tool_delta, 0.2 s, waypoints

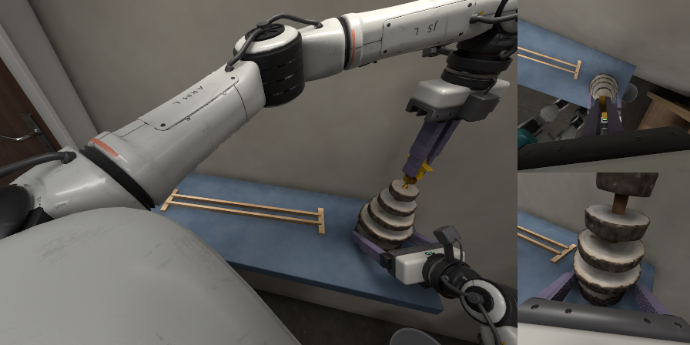R 308 495 342, -15 53 84, 98 0 18, 109. L 309 275 342, 0 100 0, 96 0 28, 12. Base. Head 49 40. Camera 515, 0 64 77, 100 0 0

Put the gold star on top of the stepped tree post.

R500500500500500501490 L500500506500500500489 B500500500
